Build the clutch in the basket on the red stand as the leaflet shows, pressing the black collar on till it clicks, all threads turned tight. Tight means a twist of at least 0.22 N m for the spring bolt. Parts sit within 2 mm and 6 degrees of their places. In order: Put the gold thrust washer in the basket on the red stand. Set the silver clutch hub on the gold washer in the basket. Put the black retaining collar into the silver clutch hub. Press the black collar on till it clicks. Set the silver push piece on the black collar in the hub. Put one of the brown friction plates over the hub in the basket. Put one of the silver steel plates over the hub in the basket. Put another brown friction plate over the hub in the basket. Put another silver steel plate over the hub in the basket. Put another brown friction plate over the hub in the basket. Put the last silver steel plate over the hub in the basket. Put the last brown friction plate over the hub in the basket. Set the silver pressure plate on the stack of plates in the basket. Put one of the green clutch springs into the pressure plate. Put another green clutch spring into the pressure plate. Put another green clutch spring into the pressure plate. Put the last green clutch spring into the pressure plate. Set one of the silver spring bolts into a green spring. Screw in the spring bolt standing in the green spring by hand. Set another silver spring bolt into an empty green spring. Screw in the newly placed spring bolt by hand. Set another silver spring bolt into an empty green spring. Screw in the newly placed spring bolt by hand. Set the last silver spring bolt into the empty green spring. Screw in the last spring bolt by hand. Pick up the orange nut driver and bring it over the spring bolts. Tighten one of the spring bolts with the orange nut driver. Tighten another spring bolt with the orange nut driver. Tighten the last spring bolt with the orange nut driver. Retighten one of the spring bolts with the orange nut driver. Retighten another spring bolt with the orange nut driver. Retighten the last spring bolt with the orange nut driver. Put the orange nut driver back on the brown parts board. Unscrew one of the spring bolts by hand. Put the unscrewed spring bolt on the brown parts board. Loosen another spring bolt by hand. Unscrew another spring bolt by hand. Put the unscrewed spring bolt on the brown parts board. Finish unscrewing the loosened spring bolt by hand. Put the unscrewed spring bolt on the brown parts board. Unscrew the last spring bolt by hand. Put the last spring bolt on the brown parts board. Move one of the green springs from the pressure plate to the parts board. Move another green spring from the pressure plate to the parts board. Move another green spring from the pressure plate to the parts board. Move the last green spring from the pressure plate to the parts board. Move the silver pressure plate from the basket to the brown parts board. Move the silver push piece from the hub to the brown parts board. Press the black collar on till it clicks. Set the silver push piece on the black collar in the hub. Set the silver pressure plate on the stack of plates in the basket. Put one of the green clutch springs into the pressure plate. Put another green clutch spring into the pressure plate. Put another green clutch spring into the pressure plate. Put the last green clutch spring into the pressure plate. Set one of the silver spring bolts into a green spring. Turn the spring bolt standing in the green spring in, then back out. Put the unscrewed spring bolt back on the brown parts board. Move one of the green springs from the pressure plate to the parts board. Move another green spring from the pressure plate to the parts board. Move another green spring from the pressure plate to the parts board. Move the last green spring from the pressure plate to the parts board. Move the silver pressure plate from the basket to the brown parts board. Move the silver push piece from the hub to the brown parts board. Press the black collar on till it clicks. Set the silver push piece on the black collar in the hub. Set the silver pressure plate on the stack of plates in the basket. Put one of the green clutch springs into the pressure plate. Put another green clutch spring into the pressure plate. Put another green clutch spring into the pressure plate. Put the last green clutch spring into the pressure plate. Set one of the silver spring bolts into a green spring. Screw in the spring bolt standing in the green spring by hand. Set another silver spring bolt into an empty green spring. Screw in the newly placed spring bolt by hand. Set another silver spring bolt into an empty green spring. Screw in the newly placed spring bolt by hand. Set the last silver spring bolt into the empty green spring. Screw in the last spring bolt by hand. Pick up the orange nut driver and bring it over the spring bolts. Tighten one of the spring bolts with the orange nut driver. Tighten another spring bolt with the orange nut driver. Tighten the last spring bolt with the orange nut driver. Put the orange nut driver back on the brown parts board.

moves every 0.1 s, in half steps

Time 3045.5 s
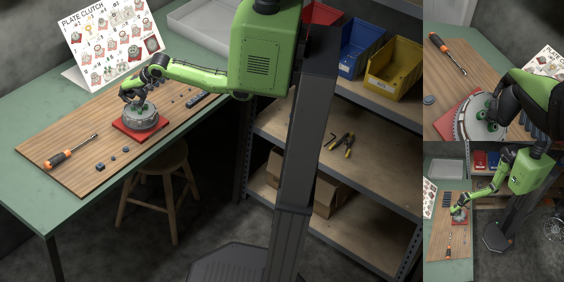C543 R445833657500600500408500539001t518534605i519557607m507544576r490541568e539789634

Rt499507498i501493497
Rt499507497
Rt498507497i502493496
hold
Rt497508497i502492497
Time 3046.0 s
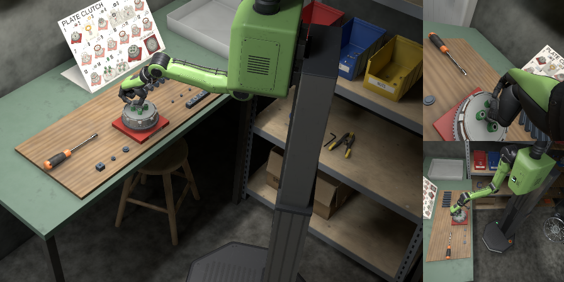C543 R445833657500600500408500539000t516535606i520556608m507544576r490541568e539789634

Rt498509497i502492497
hold
Rt499509496i501492496
hold
Rt495500499i503500499
